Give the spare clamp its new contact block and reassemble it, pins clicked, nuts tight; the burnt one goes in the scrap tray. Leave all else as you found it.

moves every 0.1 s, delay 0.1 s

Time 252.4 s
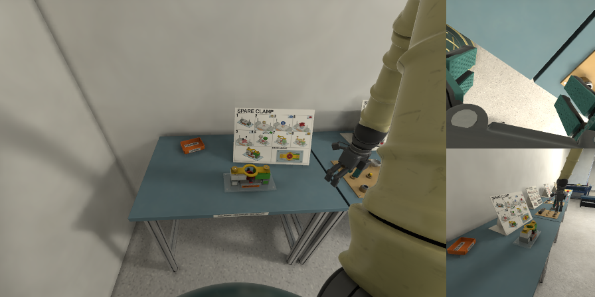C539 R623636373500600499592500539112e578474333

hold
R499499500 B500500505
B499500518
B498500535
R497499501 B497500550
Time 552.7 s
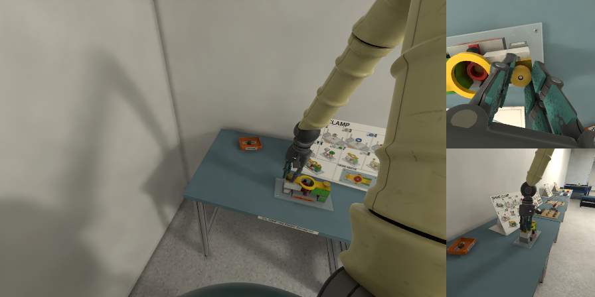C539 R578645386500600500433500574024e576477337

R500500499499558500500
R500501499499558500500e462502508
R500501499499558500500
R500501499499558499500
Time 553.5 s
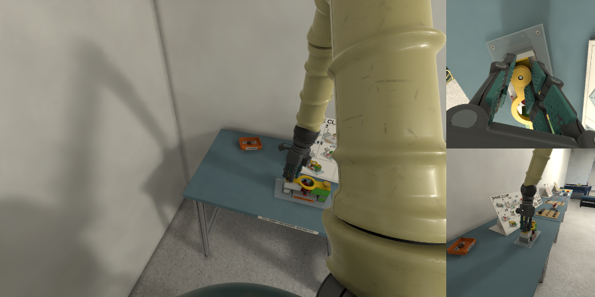C539 R578645386500600501584500554024e547479343

R500501498499558500500e450517510
R500501498499558500500
R500502498499557500500
R500502497499557500500e450526510
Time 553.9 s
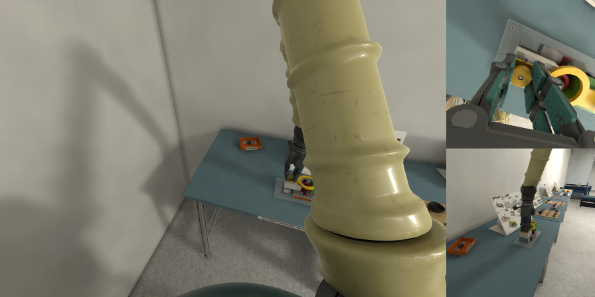C539 R578644386500600501595501470024e528485346

R500502497499558500500
R500502497498558499500
R500502497498557499500e460530507
R500502497499556500500e464529506
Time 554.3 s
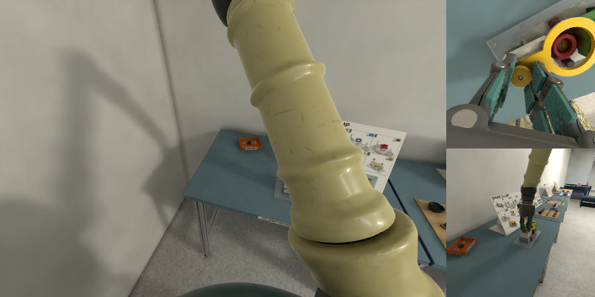C539 R578645386500600501540501408024e510495349

R500502497499555500500
R500502497499555500500e473525505
R500502496499554500500
R500502496499553499510e479523503
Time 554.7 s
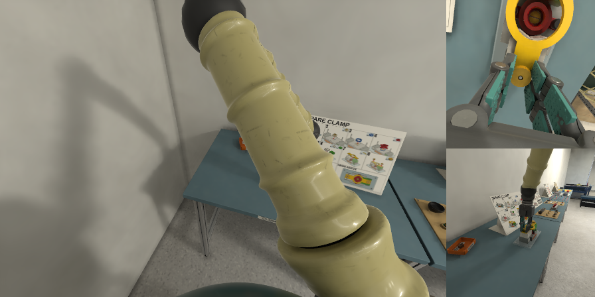C539 R578644386500600501459501409024e497505351

R500502496499539500508e484519503
R500502497499518500500e493510502
hold
hold
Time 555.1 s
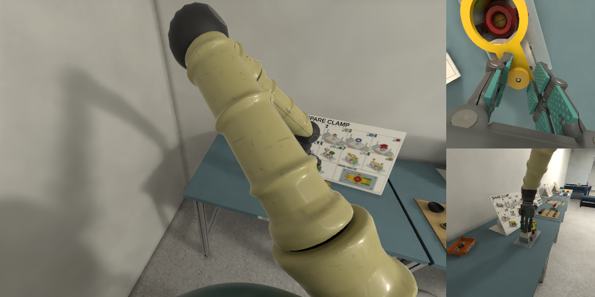C539 R578645386500600501417501444033e491512352

R500499500499486500500
R499499500500464500500e511488499
R500499500500450500500
R500500499500447500500e520480497
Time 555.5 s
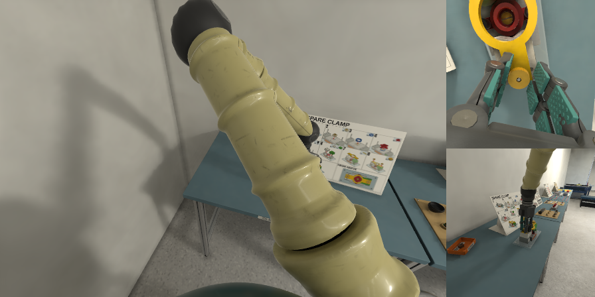C539 R578645386500600500433500426032e493509351

R500500500500446500500
R499499500500445500500e525478497
R500498500500444500500
R500499499500442500500e532476495
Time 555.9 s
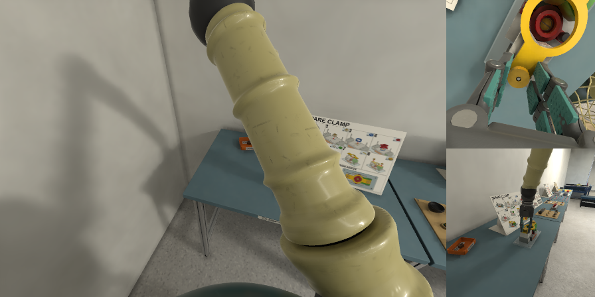C539 R578645386500600500507500400033e503500350

R500499500500441500500
R500499500500441500500
R499499501500441500500e543477493
R500499500500441500500
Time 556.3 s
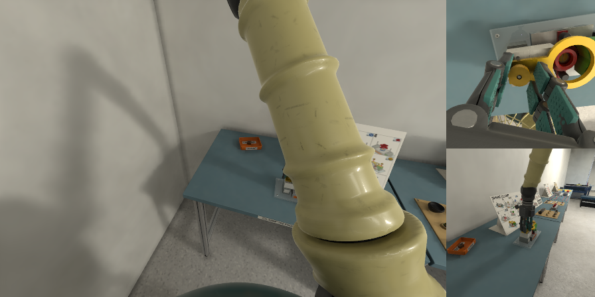C539 R578645386500600500581500441032e519489348

R500499500500441500500
R499499500500441500500e543484492
R499499500500441500500
R499499500500442499500
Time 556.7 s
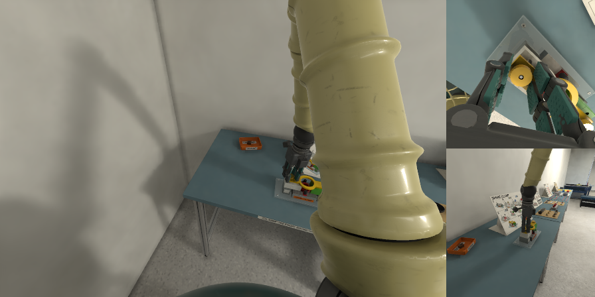C539 R578645386500600500597500526033e538481345

R500499500500442500500
R500499500500441500500e537494493
R500500500500441500500
R499499500500441500500
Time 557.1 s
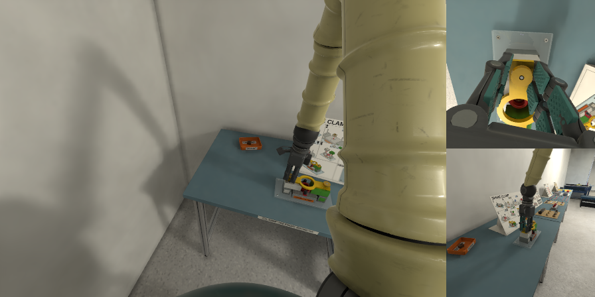C539 R578645386500600500541500591032e556478342

R500499500500442500500e532498493
R500499500501442500500
R500500500501441500500
R499499500500441499500
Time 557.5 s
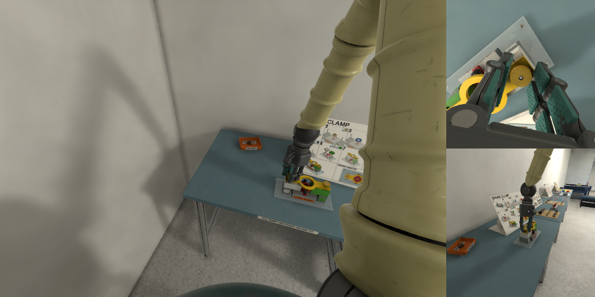C539 R578645386500600500456500590032e570477339

R500500499500442499500e531503494
R499499500500442499500
R499499500500447500489
R500499500500468500500
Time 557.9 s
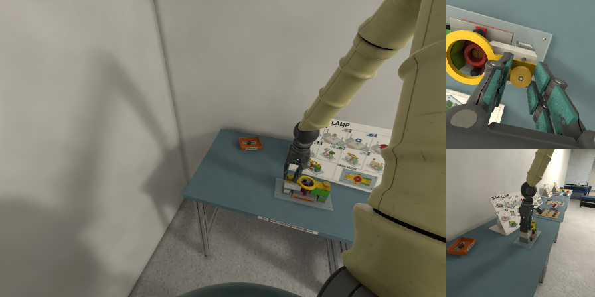C539 R578645386501600500403501523033e585478336

hold
hold
R499500500500501500500
R500500500500501500495e495499501
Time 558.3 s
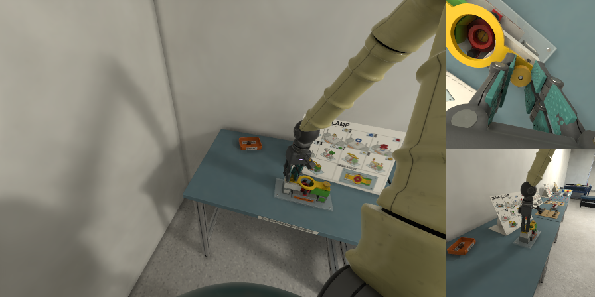C539 R578645386500600500400500494025e591479334

hold
hold
R500500500500504500500
R500500500500525500500
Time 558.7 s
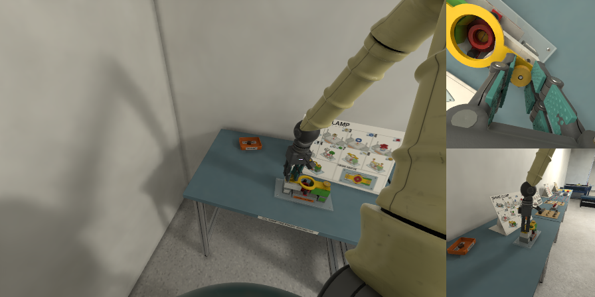C539 R578645386500600500400500495025e591479334

R500501499500547500500
R499501499500558500500
R499501499500560500500e461496509
R500501499500560500500
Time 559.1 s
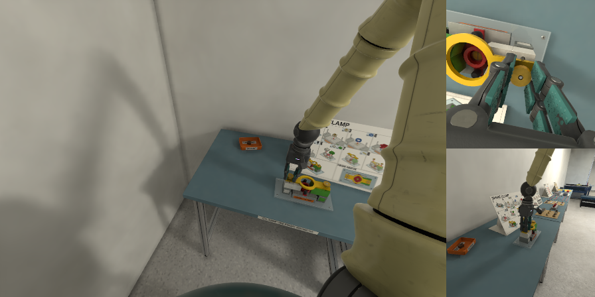C539 R578645386500600500413500549025e581478336

R500501499500559500500
R500501499499559500500e462501509
R500501499499560500500
R500501499499560500500
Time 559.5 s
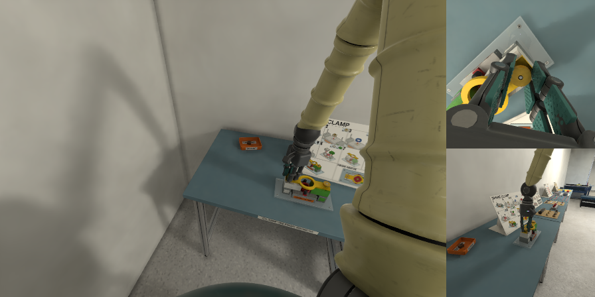C539 R578645386499600500482500598025e566477339

R500501499499559499500
R500501498499559500500e457507510
R500501498499560500500
R500502498499560500500
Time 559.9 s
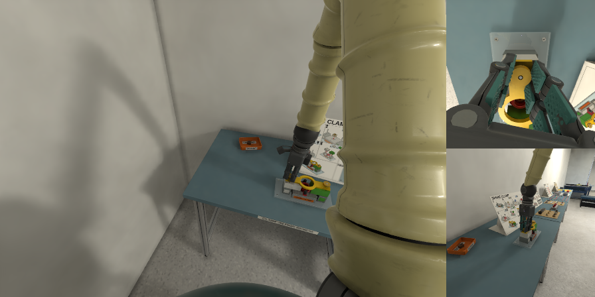C539 R578645386500600501565500576025e551478342

R500502498499559500500
R500502498499559500500e449518510
R500502498499560500500
R500502497499560500500
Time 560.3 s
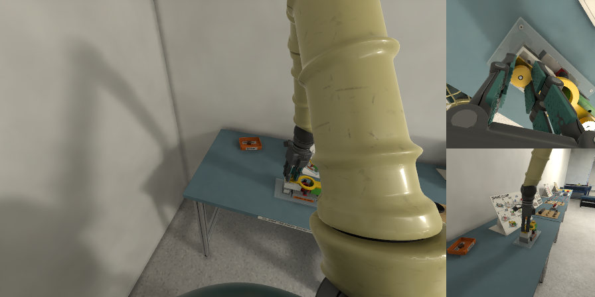C539 R578645386500600501600500499025e533483345

R500502497499560500500e449528510
R500502497498559500500
R500503497498559499500
R500503497499558499500e460530507
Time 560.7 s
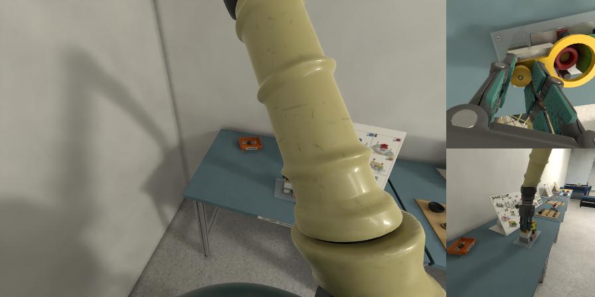C539 R578644386499600501562501422025e513492348

R500503497499557499500
R500503497499556500500e469527506
R500503497499555500500
R500503496499554500500e476525504
